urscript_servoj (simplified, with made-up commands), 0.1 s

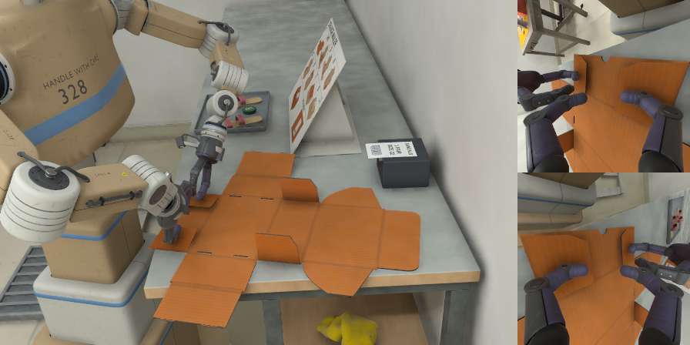R joints 68 34 -102 107 -34 1 68, 277 -36 38, -14 68 -71, 15 73 67, 43, tips 0 -29 129, 0 30 131. L joints 59 35 -86 106 -47 0 63, 277 39 39, -16 -68 -72, -14 73 -67, 45, tips 0 31 131, 0 -30 131. Torso joints 519. Base. Camera 761 -976 726, -26 83 -49, 96 25 -8
right: servoj([1.1905, 0.6014, -1.7824, 1.8762, -0.5966, 0.0181, 1.1866])
right: rq_move(168)
right: set_thumb([0.000, -0.029, 0.129])
right: set_index([0.000, 0.030, 0.131])
left: servoj([1.0217, 0.6123, -1.5082, 1.8480, -0.8176, -0.0035, 1.0956])
left: rq_move(165)
left: set_thumb([0.000, 0.031, 0.131])
left: set_index([0.000, -0.030, 0.131])
set_torso([0.519])
set_base([0.000, 0.000, 0.0000])

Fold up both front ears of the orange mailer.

right: servoj([1.1715, 0.6024, -1.7840, 1.8596, -0.5720, 0.0278, 1.1601])
right: rq_move(165)
right: set_thumb([0.000, -0.030, 0.130])
right: set_index([0.000, 0.031, 0.130])
left: servoj([1.0044, 0.6160, -1.5090, 1.8327, -0.7942, 0.0110, 1.0650])
left: rq_move(162)
left: set_thumb([0.000, 0.032, 0.132])
